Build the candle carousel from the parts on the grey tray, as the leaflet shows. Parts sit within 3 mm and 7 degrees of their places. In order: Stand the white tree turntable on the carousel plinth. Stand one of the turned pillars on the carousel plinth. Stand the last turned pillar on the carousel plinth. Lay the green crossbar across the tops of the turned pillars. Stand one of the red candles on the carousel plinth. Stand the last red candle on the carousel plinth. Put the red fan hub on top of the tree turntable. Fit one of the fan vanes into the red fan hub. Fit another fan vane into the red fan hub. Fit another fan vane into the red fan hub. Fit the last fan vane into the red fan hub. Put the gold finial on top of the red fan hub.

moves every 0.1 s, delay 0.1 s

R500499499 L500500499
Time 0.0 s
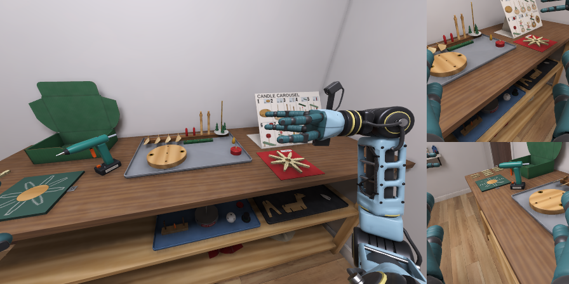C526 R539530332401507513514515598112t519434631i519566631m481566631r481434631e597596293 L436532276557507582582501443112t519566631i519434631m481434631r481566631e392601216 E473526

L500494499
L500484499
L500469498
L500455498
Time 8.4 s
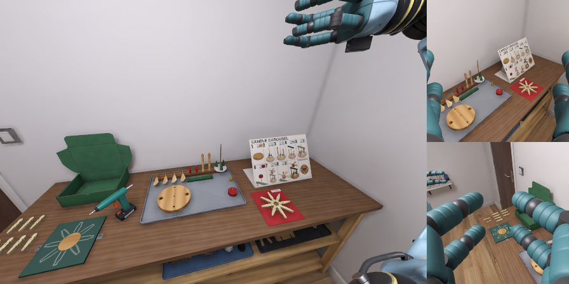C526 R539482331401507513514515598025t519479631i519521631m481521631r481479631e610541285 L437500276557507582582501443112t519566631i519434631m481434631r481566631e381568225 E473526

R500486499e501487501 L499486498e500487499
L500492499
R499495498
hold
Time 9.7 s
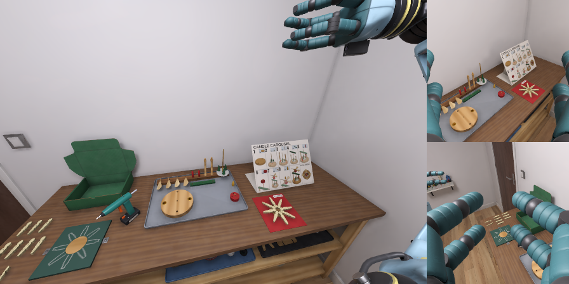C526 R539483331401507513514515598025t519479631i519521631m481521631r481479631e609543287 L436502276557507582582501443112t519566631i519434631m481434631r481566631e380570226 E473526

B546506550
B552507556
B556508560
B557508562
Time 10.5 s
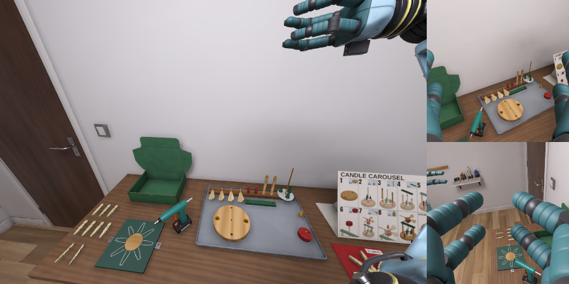C526 R539483331401507513514516598025t519479631i519521631m481521631r481479631e610543285 L437502276557507582582501443112t519566631i519434631m481434631r481566631e381570224 E473526

B533504536
B524502526
B513501514
hold
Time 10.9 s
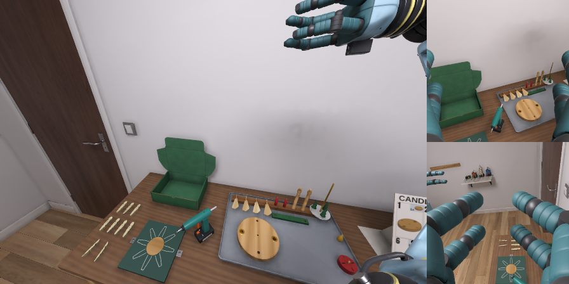C527 R539483331401507513514516598025t519479631i519521631m481521631r481479631e611543284 L437502275557507582582500443112t519566631i519434631m481434631r481566631e382569223 E473526

hold
hold
hold
hold
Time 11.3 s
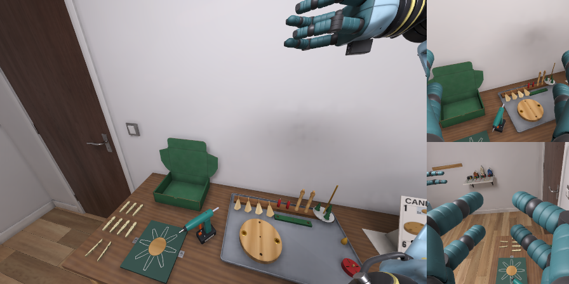C526 R539483331401507513514515598025t519479631i519521631m481521631r481479631e610543286 L437502275557507582582501443112t519566631i519434631m481434631r481566631e381570225 E473526

hold
hold
hold
hold
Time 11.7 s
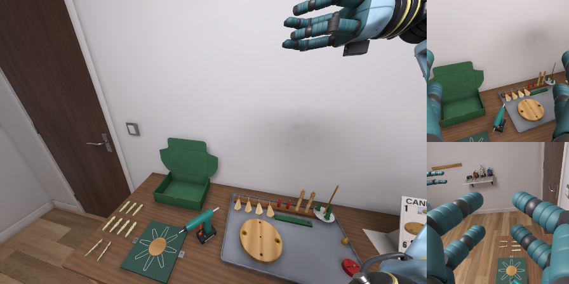C526 R539483331401507513514516598025t519479631i519521631m481521631r481479631e610543285 L437502276557507582582501443112t519566631i519434631m481434631r481566631e382570224 E473526

hold
hold
hold
E492506
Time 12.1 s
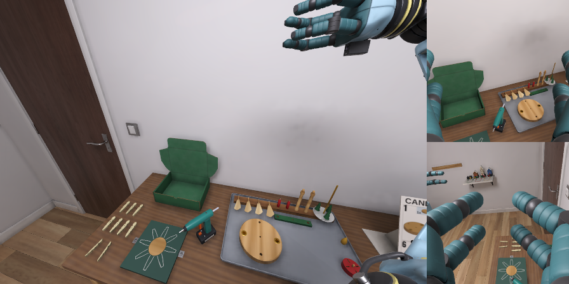C526 R539483331401507513514515598025t519479631i519521631m481521631r481479631e610543286 L437502276557507582582501443112t519566631i519434631m481434631r481566631e381570225 E473526

E468521
E435542
E404562
E389572
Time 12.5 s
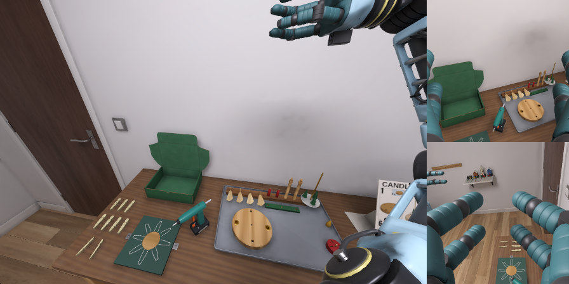C530 R528481335400507503504515599025t519479631i519521631m481521631r481479631e603541297 L432500269548507588588501452112t519566631i519434631m481434631r481566631e382568213 E467530

E394569
E419552
hold
hold
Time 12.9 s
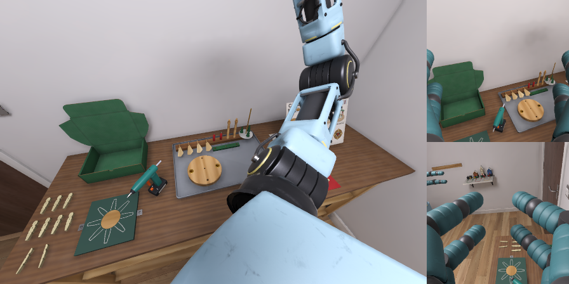C546 R479475339408507460462515591025t519479631i519521631m481521631r481479631e564535336 L420494239506507600600501494112t519566631i519434631m481434631r481566631e398562166 E442546

hold
hold
hold
hold
hold
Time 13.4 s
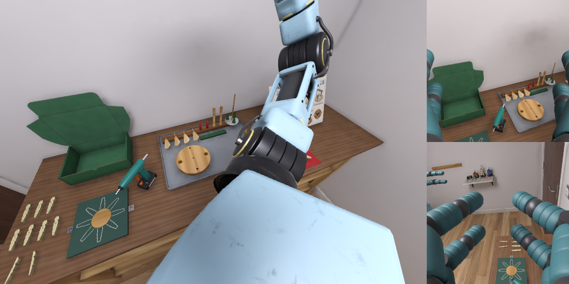C549 R471474337412507454455515588025t519479631i519521631m481521631r481479631e555534341 L419492233499507600600501501112t519566631i519434631m481434631r481566631e403561160 E437549

R504499506500503499500
R506498514499507497500
R510496527499513494500
R512495537498518492500
R515494544498521491500
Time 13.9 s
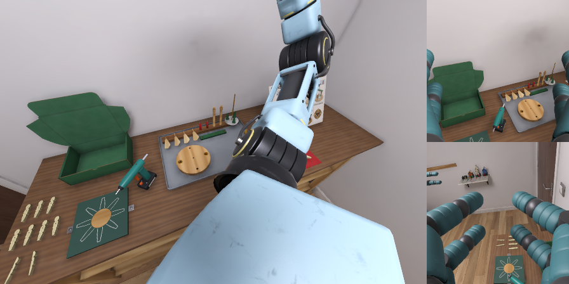C549 R472473341409509459461517590025t519479631i519521631m481521631r481479631e556533340 L419492233499507600600501501112t519566631i519434631m481434631r481566631e403561160 E437549

R516494547498522490500
R516494549498523490500
R516496549498524490500
R516498549498524490500
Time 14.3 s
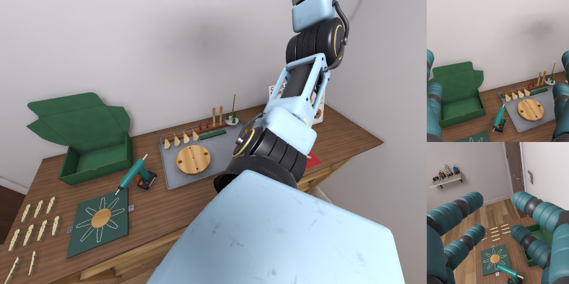C549 R476472356404518479483522596025t519479631i519521631m481521631r481479631e557526337 L419492233499507600600501501112t519566631i519434631m481434631r481566631e403561160 E437549

R517501549497524490500
R518505549497524489500
R519509548498524489500
R520515547498524489500
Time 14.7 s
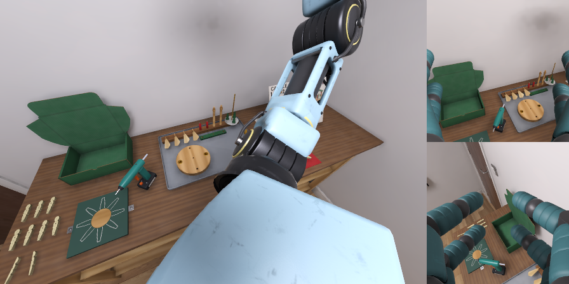C549 R481472373404528503510526596025t519479631i519521631m481521631r481479631e557519333 L419492233499507600600501501112t519566631i519434631m481434631r481566631e403561160 E437549

R521521546498524489500
R523530545498524490500
R524537544498524490500
R526546541498523490500
